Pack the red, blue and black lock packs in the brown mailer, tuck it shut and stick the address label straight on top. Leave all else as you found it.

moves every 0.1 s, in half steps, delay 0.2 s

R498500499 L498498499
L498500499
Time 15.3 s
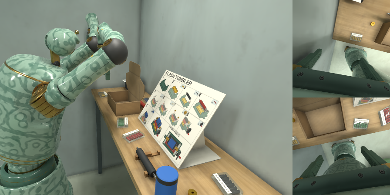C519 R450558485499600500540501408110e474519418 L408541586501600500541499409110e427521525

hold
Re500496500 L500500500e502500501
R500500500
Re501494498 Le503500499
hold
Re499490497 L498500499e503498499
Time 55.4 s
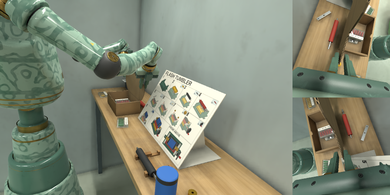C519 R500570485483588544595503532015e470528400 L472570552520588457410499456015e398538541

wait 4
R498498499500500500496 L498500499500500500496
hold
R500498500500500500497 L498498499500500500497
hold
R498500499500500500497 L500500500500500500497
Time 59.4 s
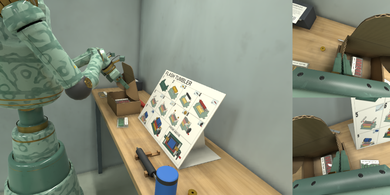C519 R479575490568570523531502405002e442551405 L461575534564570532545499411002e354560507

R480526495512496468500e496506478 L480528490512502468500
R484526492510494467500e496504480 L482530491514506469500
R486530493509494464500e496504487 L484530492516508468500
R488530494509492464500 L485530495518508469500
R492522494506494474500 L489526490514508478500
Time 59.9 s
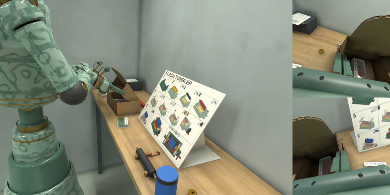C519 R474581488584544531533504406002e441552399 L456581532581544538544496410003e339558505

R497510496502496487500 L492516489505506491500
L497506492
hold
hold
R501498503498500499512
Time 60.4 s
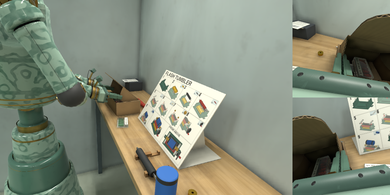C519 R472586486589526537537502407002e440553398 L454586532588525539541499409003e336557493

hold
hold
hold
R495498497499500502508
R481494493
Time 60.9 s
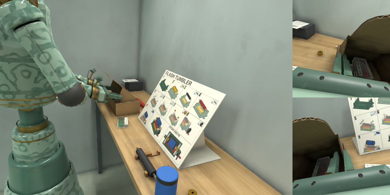C519 R472586487590525536537501407014e440553399 L454586531589526539540499408003e336557494

R470490480500502500500
R463484468
R480484447e498502450
R513484421e524488422
R531480417495496502500e536476415
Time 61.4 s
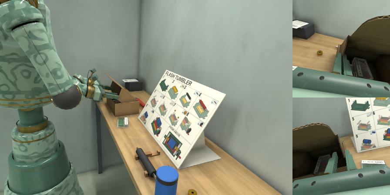C519 R465583481590526536537501407023e437554391 L454586531589526538539499408002e336557494

R526472435484492505500e539470428
R515464461470488510504
R507456481460484513500
R502450492455480518503
R501450494453480517500e531482505
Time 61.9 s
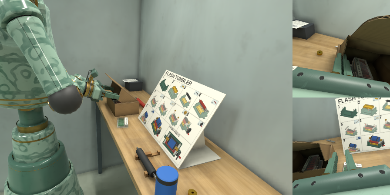C519 R471576464585538537544489411026e447547375 L454586531589526538540499408002e336557494

R500452496453478517500
R501454498453478517500
R503456508456476516507
R504462520461472511500
R509470531462466508504e528484555
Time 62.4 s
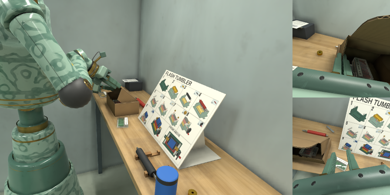C519 R471564463570563532563465431030e452544377 L454586531589526538540499408002e336557494

R512478542464462509500
R511482548467460508505
R511484553467458508500
R511484553467458508504
R512482551468458506500
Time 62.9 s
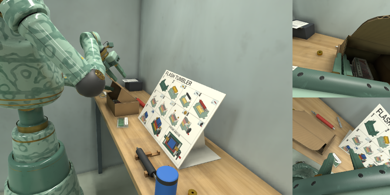C519 R473556474552581527585453476046e462538396 L454586531589526538540499408002e336557494

R511484550468458506505
R509486549467458508500
R499490555473466509500
R486498567480476508500
R468508578489486508500
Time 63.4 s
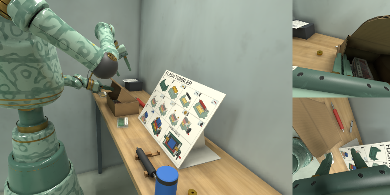C519 R476551488537591517588460526055e467526414 L454586531589526538540499408002e336557494

R451518583495496509500
R450526564498500508500
R459532528
R468532502
R475530492 L501502498500500500500
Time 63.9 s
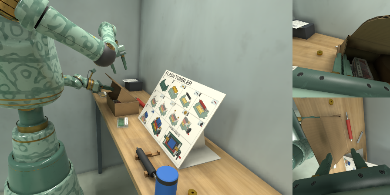C519 R466556507528595511588470537055e460524431 L454586531589526538539499408002e336557494

R481530493
R487532495502500496500
R491534495504500493500 L500500500
R496536496504502488500
R501538498507502481500
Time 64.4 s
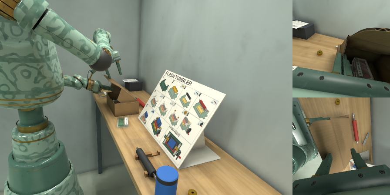C519 R460564505530595513587467536055e457529428 L454586531589525538539499408003e336557493

R506536501511500474500
R508526502510500476500
hold
R503504499
R503502499501500498500
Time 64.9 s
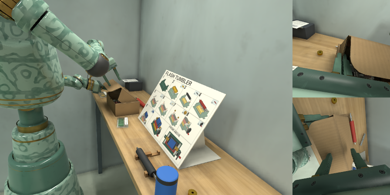C519 R460572505545587519580451533055e455533426 L454586531589526538540499408003e336557494

hold
hold
hold
L498498499498502499511
hold
hold
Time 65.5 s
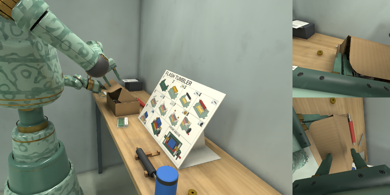C519 R461572505546587519580450533055e456533425 L454586531589526538540499408003e336557494

hold
L495498497500500500508
L483496494
R500500500 L469490491
L453486492
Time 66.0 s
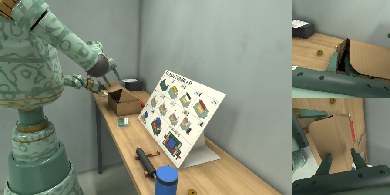C519 R461572505546587519580450533055e456533425 L453586531589526538539498408022e334556494

L449484517
L452486559
L468488580499500502505
L485490578496498504500
L509490558490496511512
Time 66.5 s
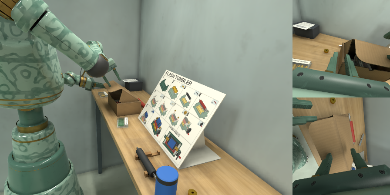C519 R460572505546587519580450533055e456533425 L441582537589526537539499408022e322552503

L532488539487494518500e529494611
L543492526485494521508e547496602
L544494520485496526500e556496584
L541492516484498528509
L541490516481500529500
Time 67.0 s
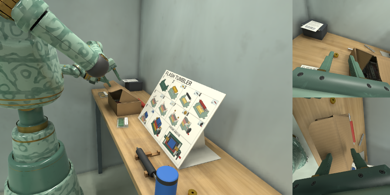C519 R461572505546587519580450533055e456533425 L447580550583542537543494410043e331550530

L544488515480502530510
L546488512479502532500
L553490502478502536514
L564496488475506541500
L572508473474508547518
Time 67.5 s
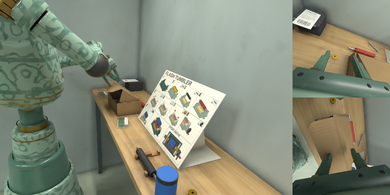C519 R460572505546587519580450533055e456533425 L459577554567570527545491411075e354549543

L572524460475510550500
L569532452478512547516
L563534451483512543500
L554540451485512535500
L546548449486510529500
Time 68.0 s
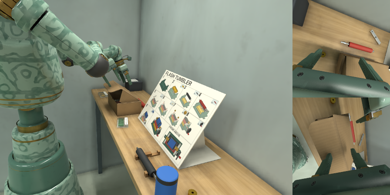C519 R461572505546587519580450533055e455533425 L478582545531595503542490410110e393542539

L532554445487508525500
L517558439487504521500
L499552448489502512500
L484538470
L481522488
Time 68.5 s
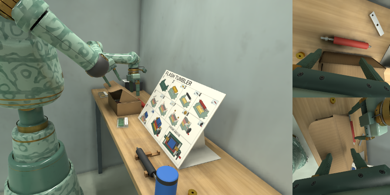C519 R461572505546587519580450533055e455533425 L488596530506599488537487408110e413533527

L486510497
hold
hold
R504504500503500490496
R506506501506500483500
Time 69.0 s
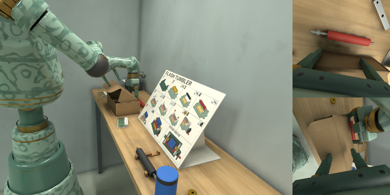C519 R460572505546587519580451533055e455533425 L486600527506599487538486408110e411535527

R510508503507500481500
R512512504507500481496
R512516504508500479500
R512518504508500479497
R510516503505500485500
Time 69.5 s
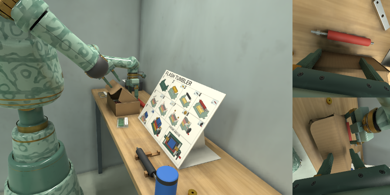C519 R462574506557579524573438530048e455534424 L486600527506599487538486408110e411535527

R508514502505500491500
R508516502504500493500
R508516502
R504516500
R501518498501502498497
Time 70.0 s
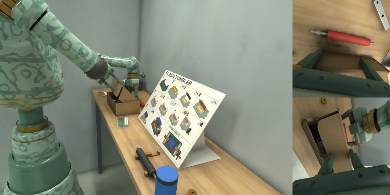C519 R464578506565571527566430527046e454535424 L486600527506599487538486408110e411535527

R498520499
R496520498500500500500
R495518497
R495518497499500502500
R495520497
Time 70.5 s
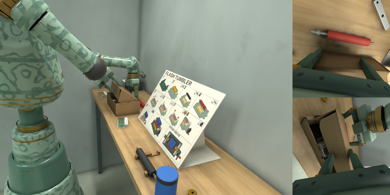C519 R463582506566570527565429527043e453536424 L486600527506599487538486408110e411535527

R493520496497500505500
R493514496494500517503
R493508496489500526510
R491506495486500531500
R488506496487500534505
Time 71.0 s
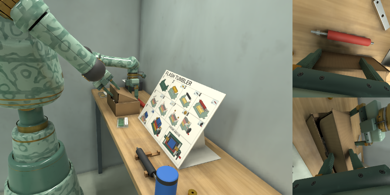C519 R461586505559577524571436529054e453536424 L486600527506599487538486408110e411535527

R487506495487500534500
R487506495487500529500 L499494502
R488510496492500521500 L504464506
R492516498496500512500 L507432513
R493520496 L506414514
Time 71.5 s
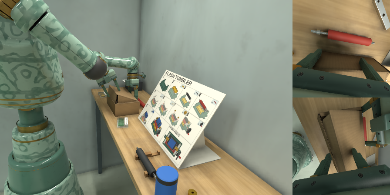C519 R458588504535592514585462535059e453535425 L486599528505599487537486408110e411535527

R495522497 L504414520498502499489
R495524497499500502500 L488440541499522488500
R496524498 L469470565503544477489
R498520499 L459490576504550470500
R498514499 L460498574507550468490
